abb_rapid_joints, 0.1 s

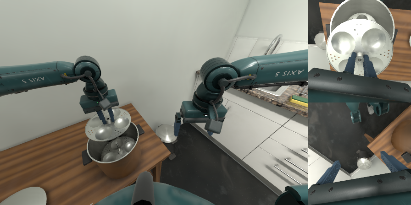R joints 125 48 -112 131 -69 79 -101, 323 -158 250, 1 1 -100, 4 100 1, 110. L joints 105 43 -97 111 -79 90 -92, 415 159 238, 0 0 -100, -35 94 0, 21. Torso joints 410. Base. Camera 115 -6 551, 79 -6 -62, -7 -100 0
T_ROB_R: MoveAbsJ [125.0,47.5,-111.7,131.0,-69.3,78.6,-100.6], vmax, fine, tool0;
T_ROB_R: g_MoveTo 110.0;
T_ROB_L: MoveAbsJ [104.9,43.4,-96.7,111.3,-78.5,89.5,-92.3], vmax, fine, tool0;
T_ROB_L: g_MoveTo 21.0;
Set_torso [410.1];
Set_base [0.0,0.0,0.0];

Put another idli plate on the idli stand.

T_ROB_L: MoveAbsJ [104.6,43.4,-95.6,117.6,-78.2,89.4,-93.6], vmax, fine, tool0;
T_ROB_L: g_MoveTo 0.3;
Set_base [-0.1,0.1,0.0];
